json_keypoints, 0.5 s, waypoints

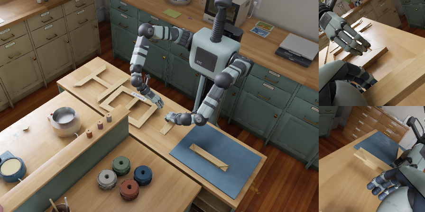R 464 -90 84, -32 9 -94, 3 100 9, 47, tips 12 9 104, 17 69 105, 4 70 105, -10 69 102. L 494 54 64, -30 -8 -95, -2 100 -8, 34, tips 13 -15 104, 17 -61 105, 4 -61 105, -11 -61 102. Base. Camera 1405 581 1303, -56 -39 -73, -62 78 6
{"right": {"points": [501.9, -100.8, 196.9, 462.7, -123.6, 80.8, 464.5, -56.5, 86.6], "thumb": [12.1, 9.4, 104.5], "index": [17.5, 69.0, 105.2], "middle": [3.6, 69.6, 105.2], "ring": [-10.3, 69.4, 101.8]}, "left": {"points": [530.7, 64.0, 177.5, 493.5, 81.1, 61.5, 494.8, 27.5, 65.7], "thumb": [13.4, -14.7, 104.3], "index": [17.3, -61.1, 105.1], "middle": [3.8, -61.1, 104.9], "ring": [-10.9, -61.0, 101.9]}, "base": [0.0, 0.0, 0.000]}

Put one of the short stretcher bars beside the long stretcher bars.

{"right": {"points": [502.1, -100.6, 196.8, 462.8, -123.7, 80.8, 464.6, -56.3, 86.5], "thumb": [12.2, 9.9, 104.4], "index": [17.4, 68.4, 105.3], "middle": [3.6, 69.7, 105.2], "ring": [-10.3, 69.6, 101.8]}, "left": {"points": [534.9, 63.9, 131.0, 497.7, 74.4, 15.7, 497.7, 35.6, 18.8], "thumb": [13.8, -25.5, 102.4], "index": [17.3, -55.5, 104.0], "middle": [4.0, -58.3, 104.0], "ring": [-10.5, -59.3, 102.1]}}
